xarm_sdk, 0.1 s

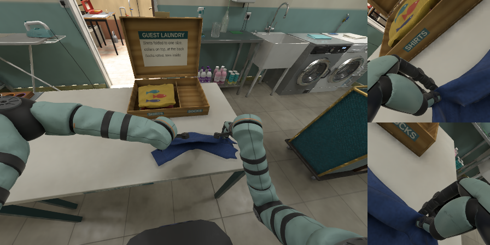R 467 -255 865, 1 0 -100, 95 -31 1, 0, tips 14 35 103, 18 47 106, 4 43 104. L 485 22 865, 0 0 -100, -97 -24 0, 0, tips 15 -39 102, 18 -50 106, 3 -40 103. Base. Head -9 37. Camera 175 -14 1314, 66 -12 -74, -15 -99 3
right.set_servo_cartesian([467.3, -255.3, 864.8, 179.6, -0.4, 71.9])
right.set_gripper_position(0)
right.move_thumb(14.2, 35.5, 102.9)
right.move_index(17.9, 46.9, 105.7)
right.move_middle(3.7, 42.7, 103.9)
left.set_servo_cartesian([485.3, 22.1, 865.0, -179.8, 0.0, -76.1])
left.set_gripper_position(0)
left.move_thumb(15.4, -38.9, 102.0)
left.move_index(18.3, -49.9, 105.9)
left.move_middle(2.7, -39.6, 102.6)
base.move(0.0, 0.0, 0.0)
head.move(-8.7, 37.3)

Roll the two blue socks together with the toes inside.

right.set_servo_cartesian([454.2, -254.7, 854.1, 179.9, -0.3, 71.9])
right.move_thumb(19.0, 71.3, 78.7)
right.move_index(15.7, 17.9, 88.5)
right.move_middle(4.2, 31.5, 97.5)
left.set_servo_cartesian([472.1, 21.8, 854.5, -180.1, 0.2, -76.1])
left.move_thumb(18.5, -70.1, 79.7)
left.move_index(16.2, -20.5, 89.5)
left.move_middle(4.6, -31.2, 97.5)
base.move(-0.1, 0.0, 0.0)
